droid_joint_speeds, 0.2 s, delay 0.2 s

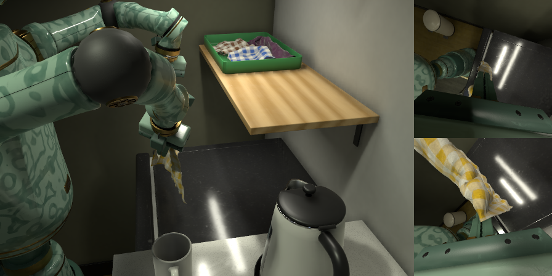R joints 120 22 -128 112 -62 33 -6, 392 2 222, -6 52 -85, 85 -43 -32, 2. L joints 108 42 -98 104 152 -126 19, 412 218 289, -20 13 -97, 98 6 -20, 2. Torso joints 405. Base. Camera 348 -768 679, 18 86 -48, 98 -21 -1

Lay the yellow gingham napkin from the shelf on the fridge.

[0.00, -0.04, -0.06, 0.01, 0.01, -0.10, 0.19, 1.00, 0.00, 0.00, 0.00, -0.01, 0.00, 0.00, -0.01, 1.00, 0.000, 0.000, 0.000, 0.00]
